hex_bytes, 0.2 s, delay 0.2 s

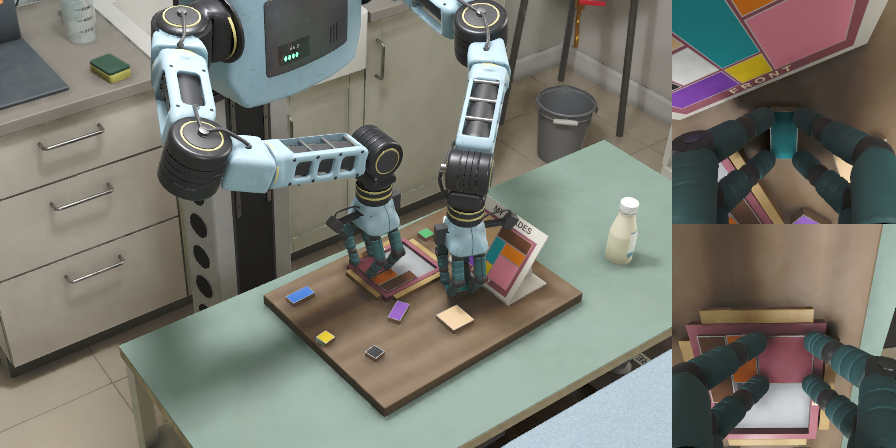R 66 1106 1352, 0 100 0, -60 0 80, 25, tips 19 -20 130, 19 22 131, -19 22 131, -19 -20 130. L 209 1112 1305, 0 100 -1, 25 -1 -97, 12, tips 19 14 131, 19 -14 131, -19 -14 131, -19 14 131. Base. Camera 1154, 0 61 80, 100 0 0

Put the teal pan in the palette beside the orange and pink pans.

800800800800800800E87800800800800800800800800800800800800800800800800800800EC28007F47FF80085180A8008038118007BE800800800800
